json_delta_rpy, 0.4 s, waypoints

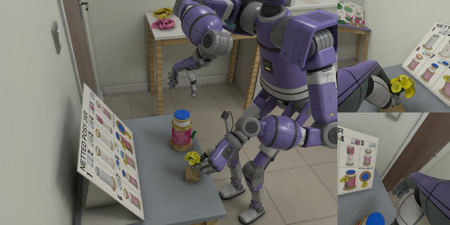R 493 49 1043, 3 0 -100, 37 -93 1, 77, tips 15 1 125, 22 92 126, 4 93 126, -13 93 122. L 534 216 841, 59 -49 -64, -64 -77 -1, 0, tips 15 -39 125, 16 -54 126, 6 -44 68, -10 -41 61. Camera 933 779 1588, -37 -70 -60, -88 47 0

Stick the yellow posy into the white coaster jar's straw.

{"right": {"position": {"x": -0.1, "y": 0.0, "z": 0.2}, "thumb": {"thumb_x": -0.6, "thumb_y": -0.5, "thumb_z": 0.4}, "index": {"index_x": 0.1, "index_y": 0.5, "index_z": -0.1}, "middle": {"middle_x": -0.5, "middle_y": 0.3, "middle_z": 0.0}, "ring": {"ring_x": 0.0, "ring_y": 0.2, "ring_z": 0.0}}, "left": {"position": {"x": -91.0, "y": -103.3, "z": 47.0}, "rotation": {"roll": -10.3, "pitch": -11.4, "yaw": 22.4}, "thumb": {"thumb_x": 0.6, "thumb_y": -6.8, "thumb_z": -1.9}, "index": {"index_x": 1.0, "index_y": 7.0, "index_z": -2.1}, "middle": {"middle_x": 0.0, "middle_y": 0.0, "middle_z": -0.1}, "ring": {"ring_x": 0.0, "ring_y": 0.0, "ring_z": -0.1}}}
